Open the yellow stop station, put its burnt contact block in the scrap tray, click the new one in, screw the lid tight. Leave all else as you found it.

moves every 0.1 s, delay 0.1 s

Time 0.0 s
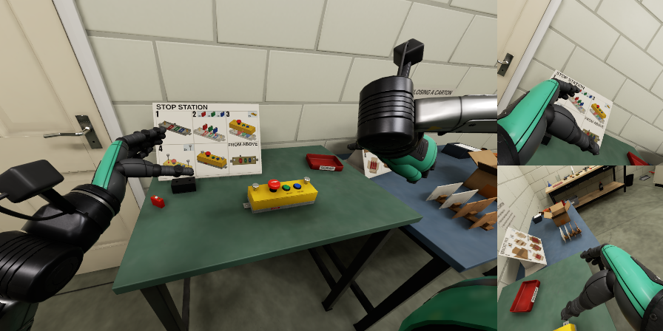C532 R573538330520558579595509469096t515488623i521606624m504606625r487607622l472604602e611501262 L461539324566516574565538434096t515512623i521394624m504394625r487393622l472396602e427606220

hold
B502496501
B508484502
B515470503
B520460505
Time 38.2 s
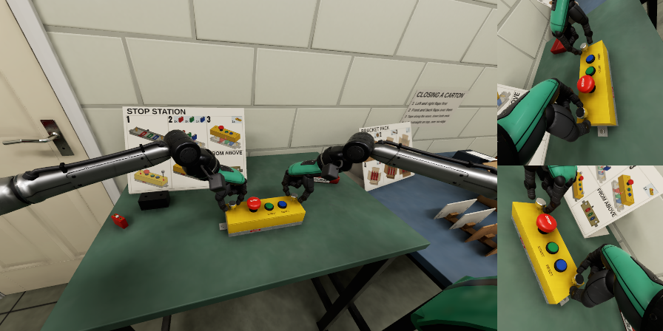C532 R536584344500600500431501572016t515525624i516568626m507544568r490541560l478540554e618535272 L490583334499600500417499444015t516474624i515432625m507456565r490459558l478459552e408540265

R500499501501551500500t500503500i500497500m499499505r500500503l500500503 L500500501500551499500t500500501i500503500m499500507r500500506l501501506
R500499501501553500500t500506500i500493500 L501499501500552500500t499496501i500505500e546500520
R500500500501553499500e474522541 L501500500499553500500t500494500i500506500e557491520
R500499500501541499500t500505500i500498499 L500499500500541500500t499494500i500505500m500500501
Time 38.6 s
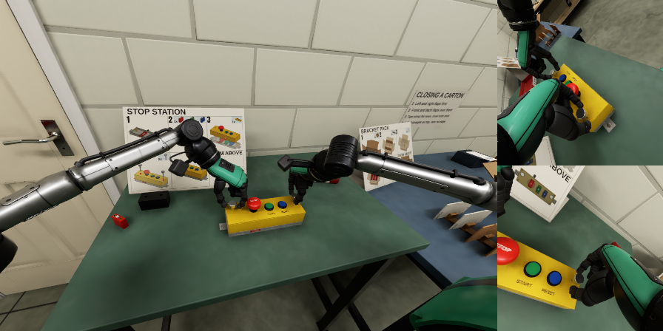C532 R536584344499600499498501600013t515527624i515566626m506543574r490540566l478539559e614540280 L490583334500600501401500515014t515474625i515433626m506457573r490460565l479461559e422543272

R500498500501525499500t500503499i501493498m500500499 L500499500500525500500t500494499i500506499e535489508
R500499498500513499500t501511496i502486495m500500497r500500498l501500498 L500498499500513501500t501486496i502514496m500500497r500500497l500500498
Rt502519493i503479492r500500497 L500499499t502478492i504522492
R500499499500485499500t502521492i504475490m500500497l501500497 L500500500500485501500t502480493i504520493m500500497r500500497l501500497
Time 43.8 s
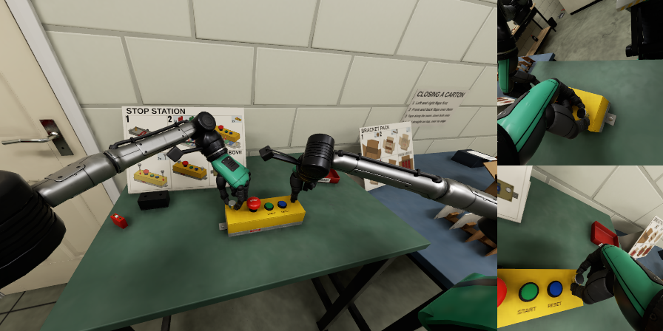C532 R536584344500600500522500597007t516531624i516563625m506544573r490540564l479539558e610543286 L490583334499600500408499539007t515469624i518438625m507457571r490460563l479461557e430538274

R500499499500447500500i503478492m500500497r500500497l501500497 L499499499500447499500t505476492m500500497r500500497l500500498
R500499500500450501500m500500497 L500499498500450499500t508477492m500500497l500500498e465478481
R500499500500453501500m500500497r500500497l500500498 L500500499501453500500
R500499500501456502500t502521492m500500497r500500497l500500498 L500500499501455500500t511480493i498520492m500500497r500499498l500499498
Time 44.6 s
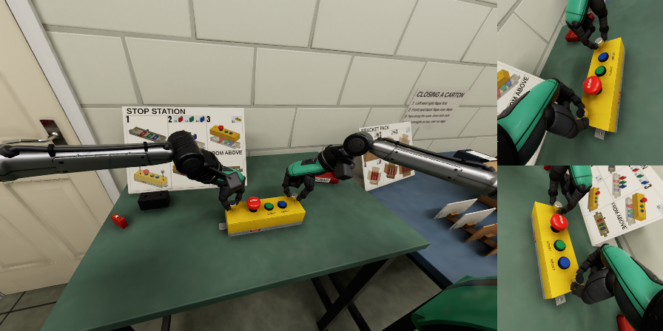C532 R536584344500600500408500539006t516532624i515562625m507544566r491540558l479540553e617537275 L490582334500600500445500416006t516468624i516437626m507456564r490459557l478460552e410520263

R499499499500452500500t501522492i504479492m500501498r499501499l500501499 L500501499500452500500t502483494i502520493m500499499r500499499
R499499499500447500500e472516538 L500501499500447501500t501480492i504523491r500499499
R499499499500445500500 L500501499500444501500t500479492i504524491
R498499499500444499500i503480492r500502499l500501499 L500500499500444501500r499498499
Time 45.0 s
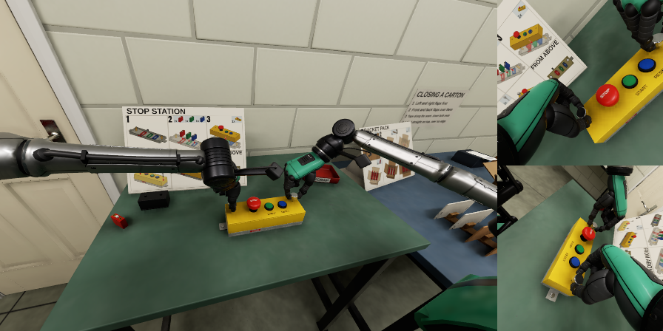C532 R536583344499600501405499470007t516531624i516562625m507545563r490541557l479541552e608544288 L490582334501600500512500401006t520467624i515437625m507455562r490458556l478459551e420517268

R498499499500447498500 L500500500500447501500e543521517
R498499498500453498500t501519494i502484494 L500500500500453502500t499483494i503519493r500499500e536536515
R498499499499477499500t500507498i502494498r500499500 L499500499500476501500t500493498i501507498r500501500e518529509
R499499499499504499500t499500500i501501500l500499501 L499500498500504501500t501500500i500499500r501501500
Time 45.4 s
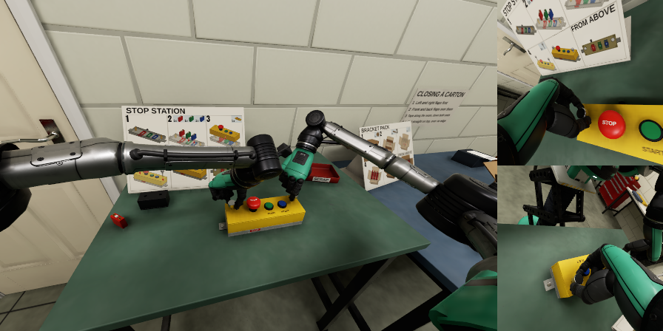C532 R536583344499600501452500413008t516531624i515562625m507545563r490543556l478542551e593548301 L490582334501600500577499437007t519468624i515438625m507455562r490457556l478458551e436524274

R499499498500529498500t499499500i501502500 L499500498500529500500t502500500i500498500
R499499498501547499500t499499500i500502500 L500500499500546500500t501501500i500498500e458507491
R500499499500555500500t500499499i500503500 L500499499500554500500t500502500i500498500
R501499500500556500500t501498499i500503500 L500499499500556499500t499505500i500496500m500500501r500501501l500500501
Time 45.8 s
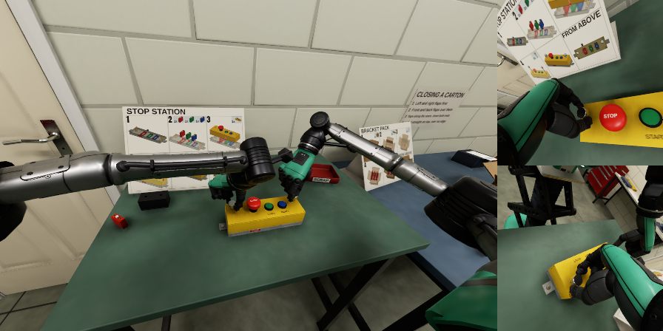C532 R536583344500600501426500433012t515527625i516564625m507545563r490542556l478541552e600547297 L490583334500600500553500415010t521469624i515435625m507455563r491458556l478458551e428528273

R501500500500556500500 L500499499501557499500t497505500i500496500m500502504r499500503l500501504
R501500499500556500500t500499500 L500499499501556499500t496504500i500498500m500501506r499501503l500501503e464510482
R501499499501553501500t499499500i499501500m500499504r500499502l501500501 L499499499500552499500t496502500m500500506r500501507l501502505
R501499500501550501500i499502501m500500506r500499506l500500503 L499499501500549499500t497501500m500500506r500501505l500500503
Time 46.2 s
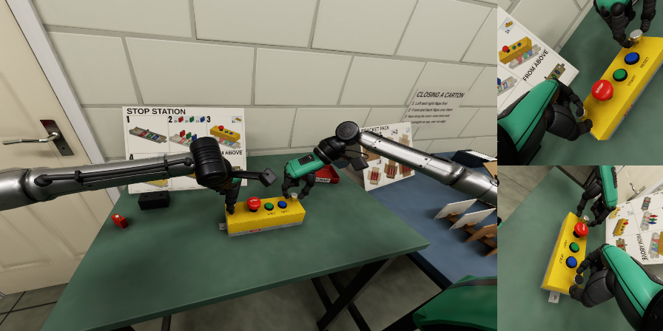C532 R536583344501600500400501509015t516526624i516566625m507545563r490542556l478541552e614540281 L491583334499600500473499404016t518474624i515431625m507456566r490458559l478459554e411532266

R500500500501548501500m500500506r500499505l500499503 L500499501500547498500m500500505l500500503
R500500500501547500500m500500506l501497504 L500499502500547498500m500501504r500500502l500500502
R500500500500547500500m500500502r500500502l501498504 L500499501500547499500m500500502r500500502
R500500500500548500500m500500502r500500502 L500500501500548499500m500500502r500500502e524513513
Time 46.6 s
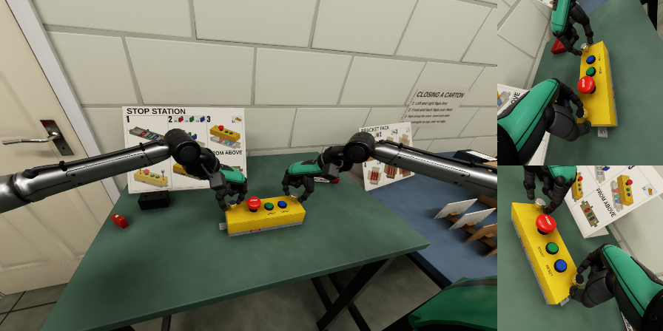C532 R536583344500600500431500572017t515525624i515569626m507545570r490541561l478540555e618535272 L490583334499600500417499445017t515475624i515431625m507456573r490459564l478460557e408539265

R500499500501550500500t500501501i500497500m499499503r500500504l500500503 L500500501500550499500t500498500i500503500r500500502l501501502
R500499501501553499500t500503501i500494500e482519533 L500499501500553499500t500495500i500505500e546500520
R500499501501554499500 L500500500500553500500i500505500
R500498501501541499500t500505500i500499500m500500501r500500501 L501499500500541500500t499496500i500506500e550488514
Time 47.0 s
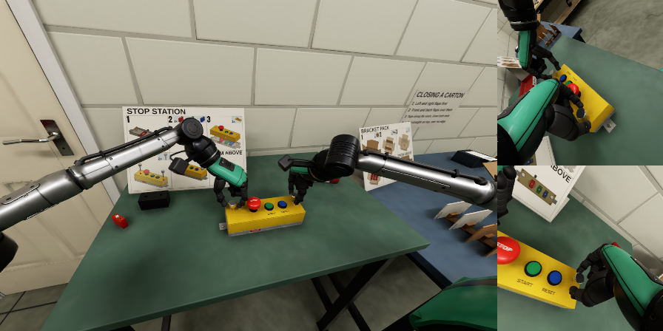C532 R536584343499600499497501600014t515526625i516567626m506544573r490540565l478539559e614540280 L490583334500600500401500515014t515473624i515433626m507457574r490460566l479461560e422543272

R500500499501525499500t500502499i500496499 L501500500500525500500t499500500i500502500
R500499498500513498500t500509498i501489497m500500499r500500499l501501499 L500499499501513501500t500492498i501509498m500500499r500500499l500500499
R500499499500506499500t501517494i502480493m500500497r500500497l501501498 L499499499t502483495i503517494m500500497r500500497l500500497
R499499500500499499500t502523492i504474490l501500497 L499499500500499501500t503476491i504523490l501500497
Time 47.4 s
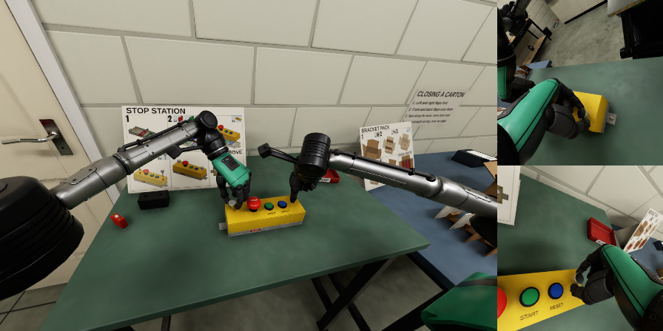C532 R536583344499600500539500592009t515530624i515564626m506543574r490540566l479539559e607545290 L491582334501600500417501555009t515471624i515437626m507456574r490460566l479461560e437540276

R500498499500494499500m500500497r500500497l501500497 L499499500500493501500i504522491m500500497r500500497
R500497499500488500500m500500497r500500497 L499498499500487501500t502476492i504523491m500500497r500500497l501499497
R500497499500482500500m500500497r500500497l500500498 L499497499500482500500m500500497
R500497499500473500500m500500497r500500497l500500498 L499497499500474500500t503477492m500500497r500500497
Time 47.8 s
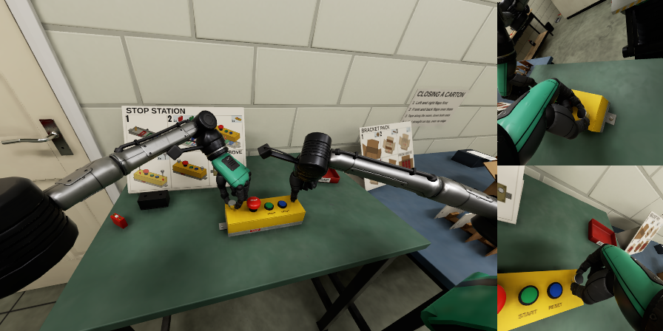C532 R536583344500600500532500595006t515532624i515562625m506544570r490540562l479539556e608544288 L490582334500600500412500548007t515469624i515438625m507456571r490460563l479461556e434540275

R500497499500464500500 L500497499500464500500t503478492m500500497r500500497l500500498e458500487
R500497499500455500500m500500497r500501497l500501498 L500497498501455500500t503480493i504521492m500500497l500500498
R500497498501449501500 L499498498501449500500t502482494i503519493m500500497r500499497l500500498
R500497499501450501500 L500498498500449499500t503483495i503518494m500500497l500499498e466481482
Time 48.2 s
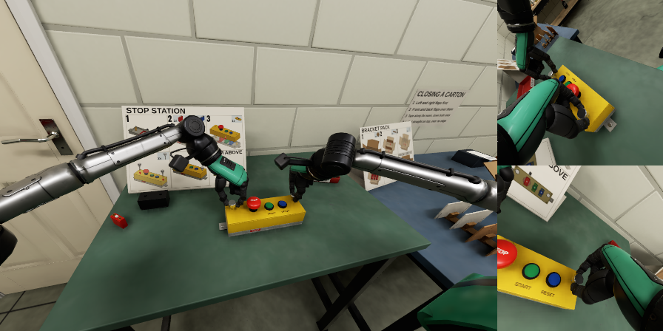C532 R536583344501600499482501598006t516532624i515562625m506544567r491540559l479540554e615538277 L490582334499600500400499500007t515468624i515438625m507456567r491460559l479460553e418540270

R500497499501453501500m500500497r499501498l500501498 L500498498500452499500t503484495i503517494m500500497
R500497499500454501500 L500498498501455499500t503485495m500499498r499499498
R499497499500455501500 L500499498501456500500t503486496i502515495l500499499
R499497499500456501500t502521492i504477491m500501499r500502499l500501499 L500499498500456500500t502487496r499499499e504486501
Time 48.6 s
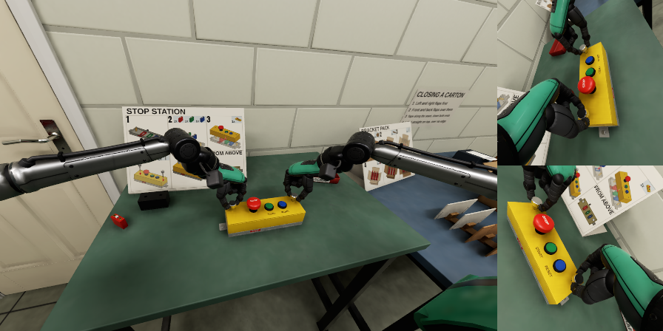C532 R536583344501600500422501563006t515532624i515562625m506544564r490542556l478541551e618536272 L490582334500600500425499434007t515468624i516437626m507456563r490459557l479459552e408531264

R500499500500452501500 L501500498500452500500t502485495i502518494r500498499e512496507
R500500500500448500500 L500500499500448500500t502484495i503520493
R499499500500446500500 L500499499500446501500t503482494i504522492
R499499499500446500500e468516540 L500499499500445502500e541491517
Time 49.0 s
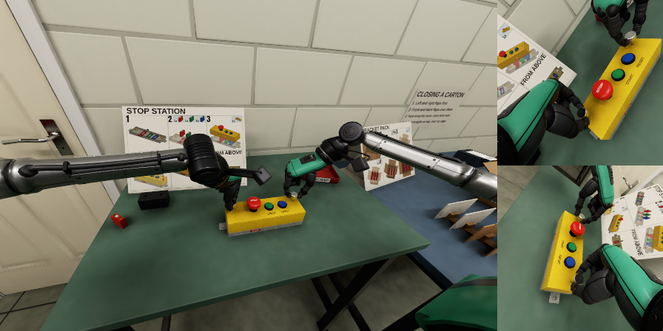C532 R536583344500600501400500497007t515532624i515562625m506545563r490543555l478542550e612541282 L490582334501600499485499401007t516468624i515437626m507455563r490457556l478459551e412527266

R500499499500446500500 L501499499501445502500
R500499499500447499500 L501498500501447501500t501482493e546510516
R499500499499453498500 L501498500500454501500
R498500500499462498500e472500521 L500499499500462501500
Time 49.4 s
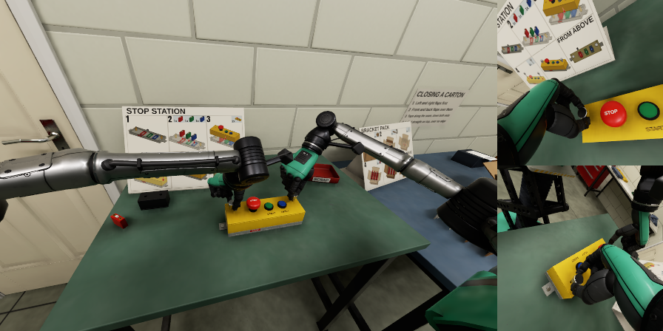C532 R536582344498600501432500427007t515532624i516562625m506545563r490543555l478542550e598547298 L490582334501600500560500420007t517468624i516437626m507455563r490457556l478459551e429527273

R499498499500472499500e482493514 L500498499500472501500t501480493e528501504
R500496499500481499500e490487508 L501496499500481501500t502478492i504523490
R500496499500490499500e495489505 L500495499500490501500i504524490
L500498499
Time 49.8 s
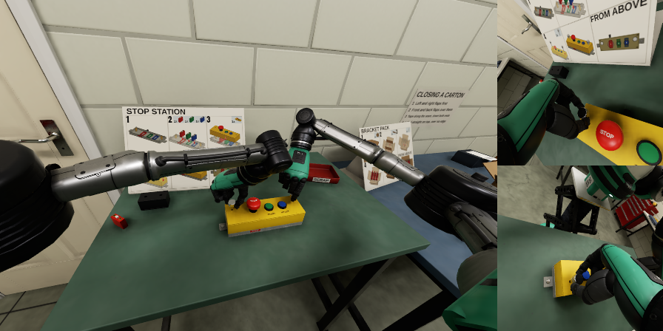C532 R536582344499600500470500405007t515532624i516562625m506545563r490543555l478542550e590545304 L490582334500600500589500454007t516468624i517438626m507455563r490457556l478459551e441529276

Lt504478492
L500499500500500500500t508478492i493523489
Lt511486496i491517493m499500499
Lt511492498i490510496
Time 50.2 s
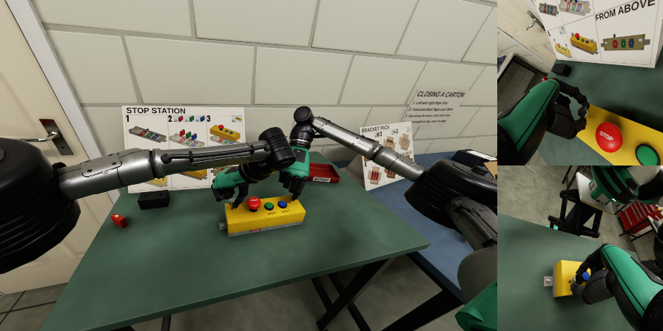C532 R536581344499600500473500404007t515532624i516562625m506545563r490543555l478542550e590543305 L490581334500600500590500456003t510466623i527441625m507455563r490457556l478459551e442529276

Lt510492498i493510496
R500499499 Lt505491498i498507498
Lt499491498i500506498
Lt498489497i501509497m500500501
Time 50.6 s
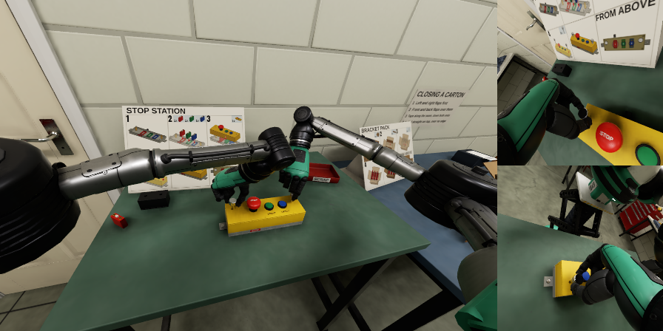C532 R536581344500600500473500404007t515532624i516562625m506545563r490543555l478542550e590543305 L490581334500600500590500456008t520470624i515439625m506455562r490457556l478459551e442529276

Lt498488497i501511497
Li502512496
R500498500 L500498500t500487496i502513496
R500496500 L500496500t500486496i502515495
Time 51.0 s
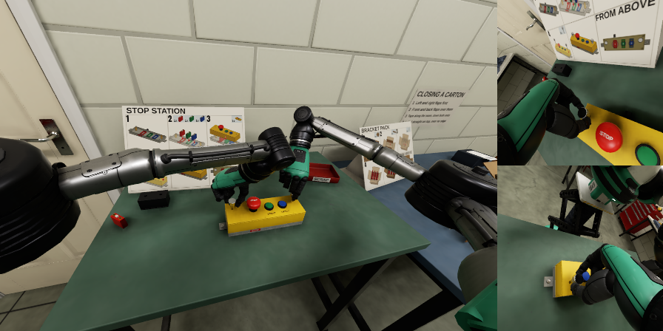C532 R536581343500600500473500404007t515532624i516562625m506545563r490543555l478542550e590543305 L490581334500600500590500456008t518469624i515437626m506455563r490457556l478459551e442529276

R500494499500504500500 L500491499
R500494499500510500500 L500483499t500485496i503515495
R500495499500523500500 L498476500t500485495i503516495
R500497499500538500500e525495482 L494473502500501500500t500484495e496484497
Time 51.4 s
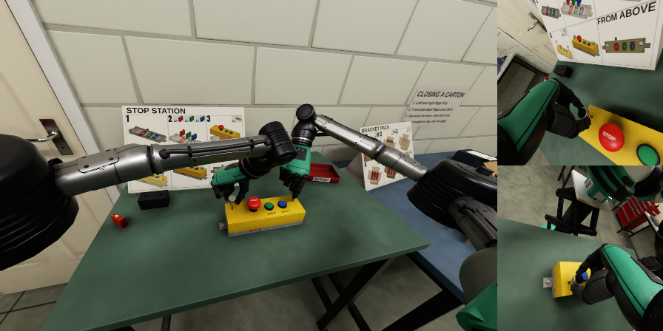C532 R536579344500600500466500406007t515532624i516562625m506545563r490543555l478542550e591543304 L490577334500600500590500456008t518469624i515438625m506455563r490457556l478459551e442527275

R501498500500547500500 L483479505500504500500
R501499500500550500500 L468489508500507500500t499485495i502517494
R500499500500551501500 L456497512500510500500e460491490
R499499500500552501500 L450500514500511500500e459488487
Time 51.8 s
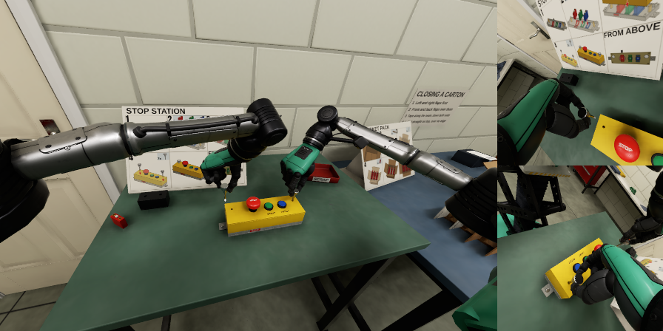C532 R536579344501600500417501444007t515532624i516562625m506545563r490543555l478542550e602541295 L483569336500600500587500451007t517469624i516437626m506455563r490457556l478459551e435522274

R500499499501548501500 L450501514500511500500t500484495i503518494e460492485
R501499499501540501500 L451504513500511500500t501481494i504520493e462499485
R500499499500527501500 L451506513500511500500t501480493i504521492
R500500500500512501500 L451509514500511500500
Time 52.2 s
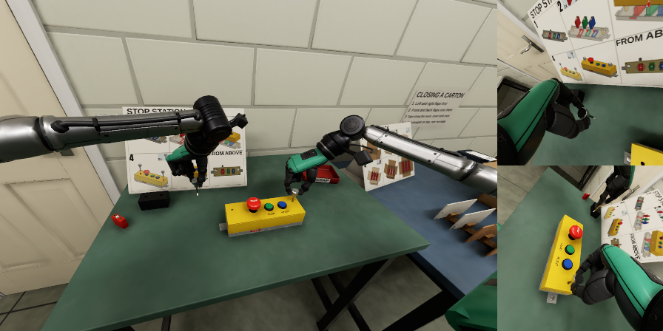C532 R536579344500600500400500510007t515532624i516562625m506545563r490543555l478542550e614538281 L462570342500600500578500437007t517469624i516438625m506455563r490457556l478459551e418520268

L452511514500510500500t501481493i502520492
L454512513501510500500
L461510511501509500500
L470507508501507500500t501479493i503522492
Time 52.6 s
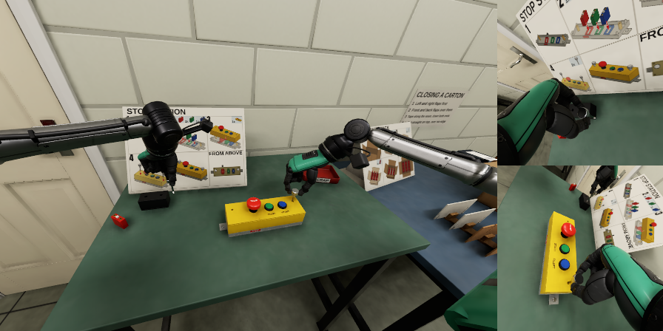C532 R536579344499600500402499520007t515532624i516562625m506545563r490543555l478542550e615538278 L441574348500600500567500426007t517469624i516438625m506455563r490457556l478459551e405524261

L481504505501504500500t501477492i503523491
L492501502i504524490
R500500500 L499499500500500500500t501478492i504523491
Lt501480493i503521492
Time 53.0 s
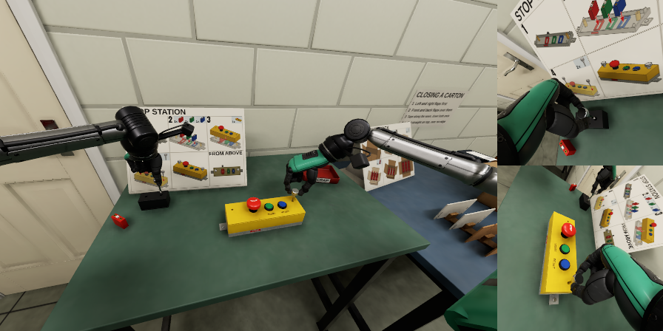C532 R536579344499600500402499520007t515532624i516562625m506545563r490543555l478542550e615538278 L432577351500600500562500421007t516468624i516438625m506455563r490457556l478459551e401526258

Lt503481494
Rt503522492 Li504520493
Lt502482494i503519493
Lt501482494i503518493
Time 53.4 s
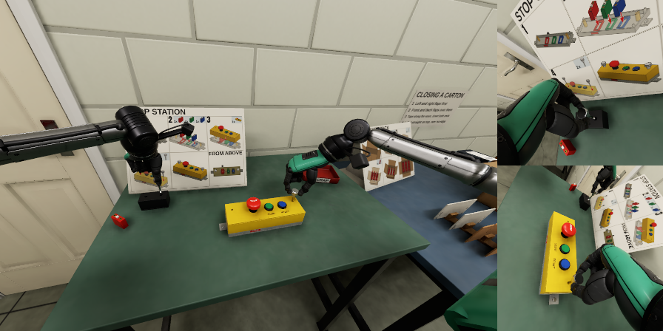C532 R536579344499600500402499520007t515532624i516562625m506545563r490543555l478542550e615538278 L432577350500600500562500421007t516469624i515438625m506455563r490457556l478459551e401526258

L501499500t501483495i503517494
Lt501484495
Lt501482494i503518493
hold
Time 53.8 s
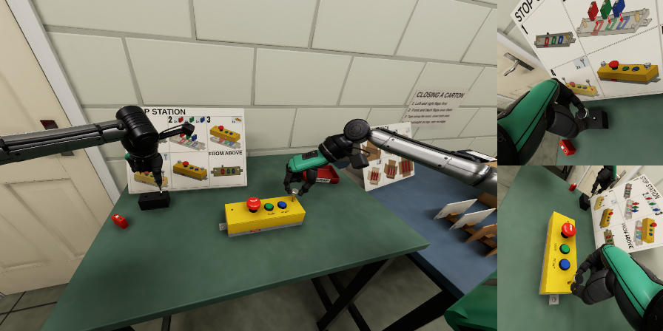C532 R536579344499600500402499520007t515532624i516562625m506545563r490543555l478542550e615538278 L432576351500600500562500421008t516469624i516438625m506455563r490457556l478459551e401526258

hold
L498502499t502480493i504520493
L497503499t502477492i504522492
L497504499t502476491i504523491
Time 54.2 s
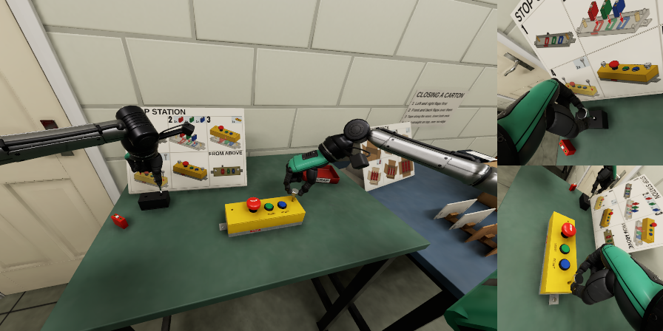C532 R536579344499600500402499520007t515532624i516562625m506545563r490543555l478542550e615538278 L432577350500600500562500421007t516469624i516438625m506455563r490457556l478459551e401526258

L498505500t502477492
L499505500t502479493i502521492
L500505500t502481494i501520493
L501505499t502482494i501519493
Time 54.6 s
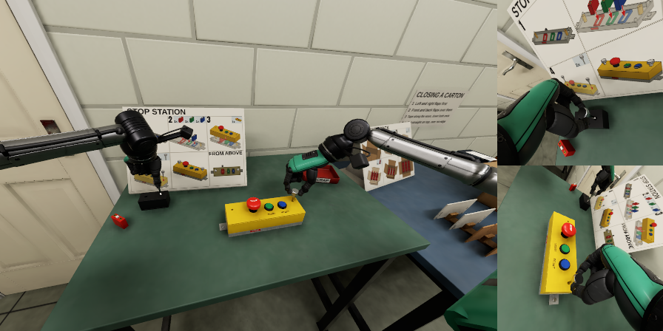C532 R536579344499600500402499520007t515532624i516562625m506545563r490543555l478542550e615538278 L431579350500600500562500421007t516469624i517438626m506455563r490457556l478459551e400527258

L500505499t502484495i502517494
L500505500t502486496i502515495
L500505500t501488497i502513496
L500505500
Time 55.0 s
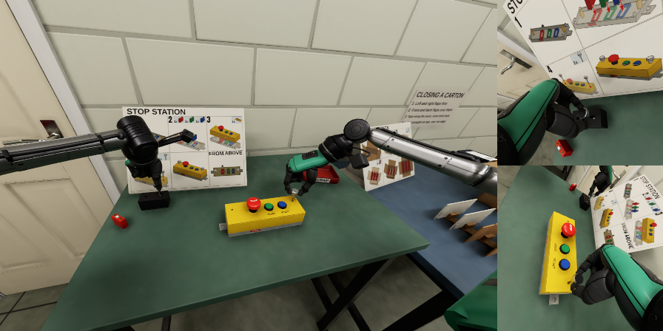C532 R536579344499600500402499520007t515532624i516562625m506545563r490543555l478542550e615538278 L431581350500600500562500421007t516469624i515438626m506455563r490457556l478459551e400528258

L500505499t501489497i502512496
L500505499t501490497i502511497
L500505500t500491497i501509497
L500505500
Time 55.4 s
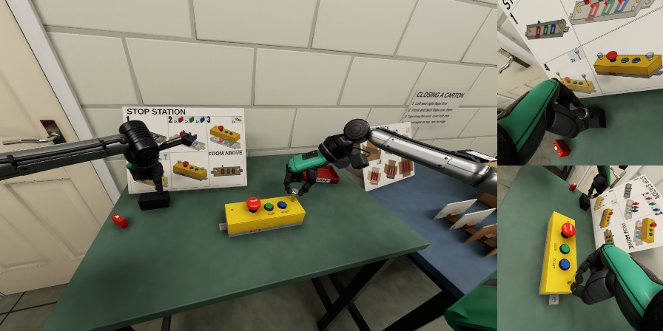C532 R536579344499600500402499520007t515532624i516562625m506545563r490543555l478542550e615538278 L431584350500600500562500421008t517470625i515438626m506455563r490457556l478459551e400529258

L500505500t500488496i502512496
L500505500t501482495i503517494
L500505500t502477492i504523491
L500505499t502476492i504524491
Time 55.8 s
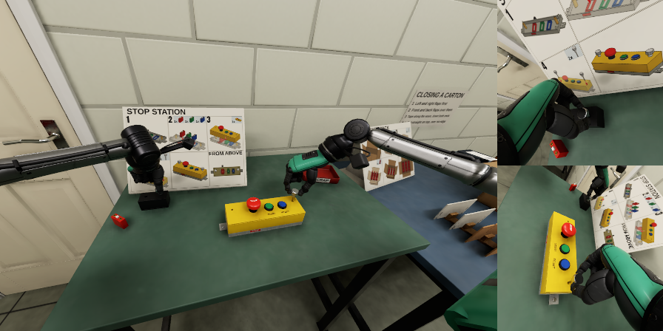C532 R536579344499600500402499520007t515532624i516562625m506545563r490543555l478542550e615538278 L431586350500600500562500421008t516469624i516438625m506455563r490457556l478459551e400531259

L500504499
L500503499
L500499500t501478492i504522491
Lt501480493i504521492
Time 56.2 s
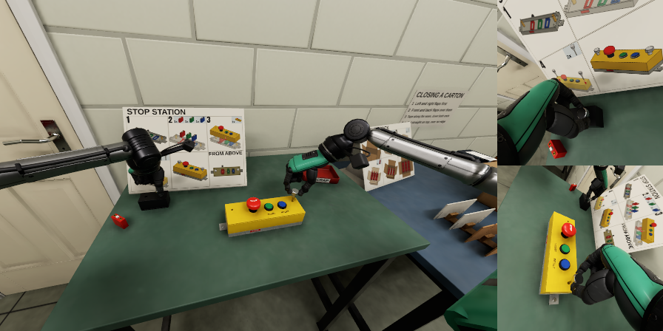C532 R536579344499600500402499520007t515532624i516562625m506545563r490543555l478542550e615538279 L431587351500600501562501421007t516468624i515438626m506455563r490457556l478459551e400531259

L500500500
hold
hold
hold
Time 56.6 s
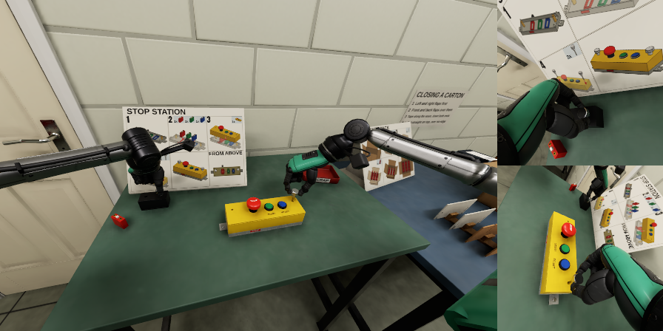C532 R536579344499600500402499520007t515532624i516562625m506545563r490543555l478542550e615538278 L431587350500600500562500421007t516468624i517438626m506455563r490457556l478459551e400531259

Lt501486496i501515495
Lt500496499i500504499
Lt500501500i500499500
Lt500501500i500499500
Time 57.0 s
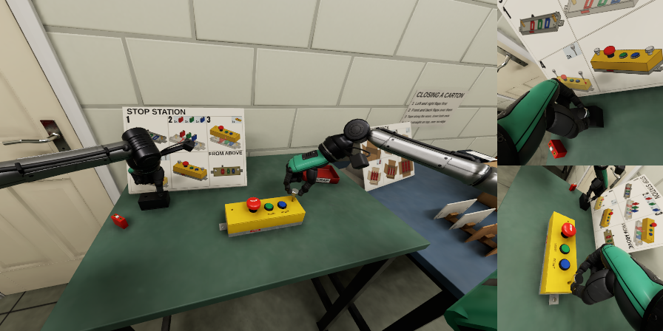C532 R536579344499600500402499520007t515532624i516562625m506545563r490543555l478542550e615538278 L431587350500600500562500421008t516469624i517438626m506455563r490457556l478459551e400531259

Lt500502500i500498500
Lt500502500i500498500
Lt500505500i500495500m500501502r500501502l500501501
Li499496500m500501506r500502504l500501503
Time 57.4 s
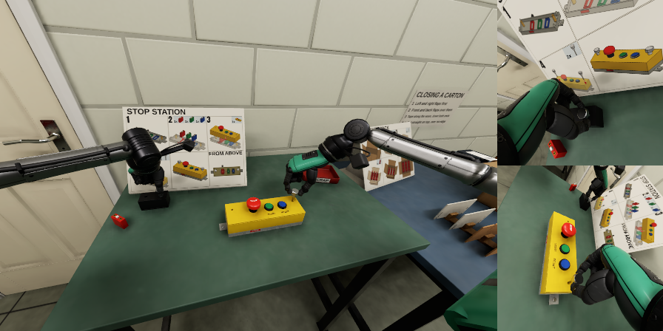C532 R536579344499600500402499520007t515532624i516562625m506545563r490543555l478542550e615538278 L431587350500600500562500421012t515472624i517435626m506455563r490457556l478459551e400531259

Lt500503500m500502507r500504505l500502506
Lm500501507r500502506
L501497500i499500500m500500503r500500504
L500487500m500500502r500499503l501500502
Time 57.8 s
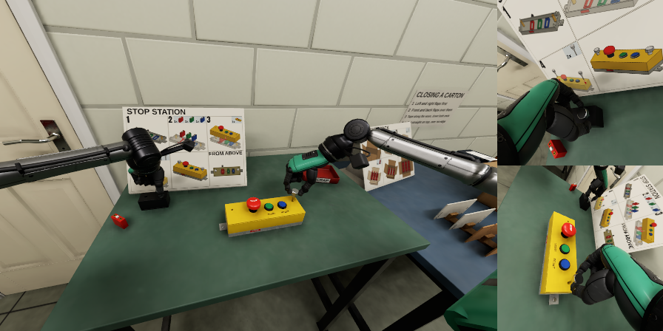C532 R536579344499600500402499520007t515532624i516562625m506545563r490543555l478542550e615538278 L431587350500600500562500421016t515475624i516431626m506457571r490460562l478461556e400531259

L502476500t500501500i499499499m500500502r500500502l501500502
L509469498r500500502
L519469497t500502500i500498500r500500502l500500502
L533478495t500503500i500497500m500499502r500500502e514486508
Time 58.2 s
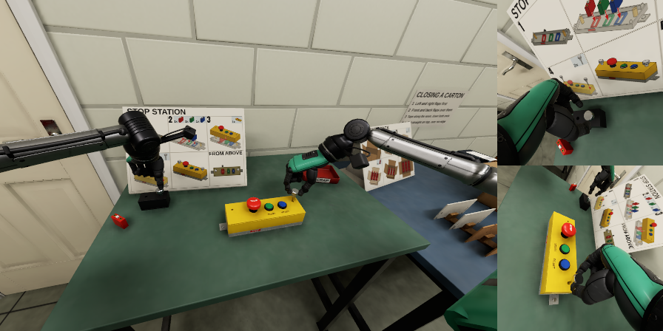C532 R536579344499600500402499520007t515532624i516562625m506545563r490543555l478542550e615538278 L434577350500600500562500421017t515476624i515430625m506457573r490459565l479461558e401528259

L544485493t500504500i500497500
L549489492t500505500i500495500
L550490492t500503500i500498500
L551492492t500505500i500495500
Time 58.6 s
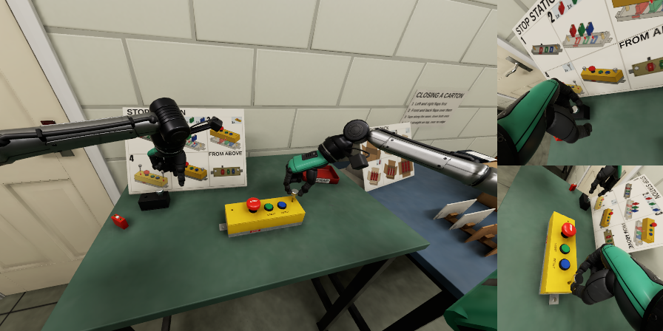C532 R536580344499600500402499520007t515532624i516562625m506545563r490543555l478542550e615538279 L453571347500600500562500421025t515480624i515426625m506456575r490460566l478461560e408524263

L550494492t500503500i500498500e529493513
L545496492500502499500t500506500i500494500
L539497493501504497500t500502500i500498500
L535498494502506495500t500507500i500493500
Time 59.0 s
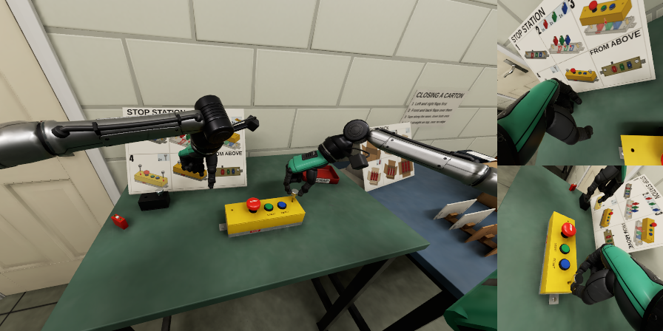C532 R536580344499600500402499520007t515532624i516562625m506545563r490543555l478542550e615538279 L473569344500600500560500420031t515485624i515421625m506456575r490460566l478461560e420522269

L532499494503508494500t500502500i500498500
L530501494503509494500t500507500i500493500
L530502494503509493500t500502500i500498500e503503502
L531502494503509493500t500507500i500493500e504502502
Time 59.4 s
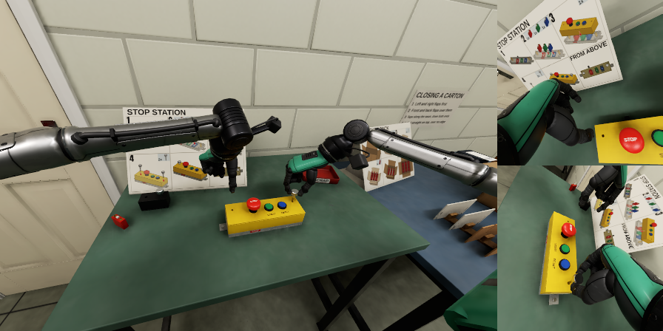C532 R536579344499600500402499520007t515532624i516562625m506545563r490543555l478542550e615538279 L487569342509600504551499414039t515490625i515416625m506456575r490460566l478461560e423523271

L531503494503510494500t500503500i500498500
L531503494503510494500t500507500i500493500
L530503495503509493500t500503500i500497500
L530504495503509493500t500508500i500492500
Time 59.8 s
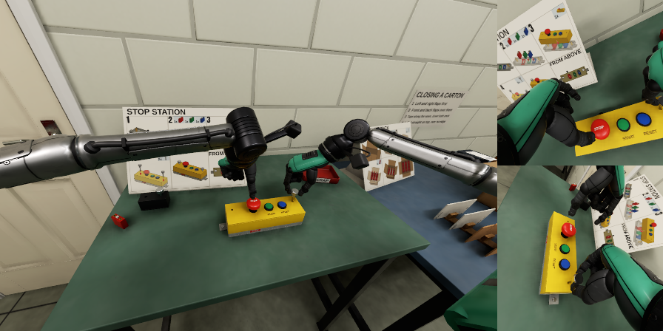C532 R536579344499600500402499520007t515532624i516562625m506545563r490543555l478542550e615538278 L501570340519598506538499407048t515496625i515410626m506456575r490460566l478461560e426525272

L530504494503509493500t500504500i500497500
L528503495503508494500t500507500i500494500
L523502496502507495500i500496500e506503502
L513501497
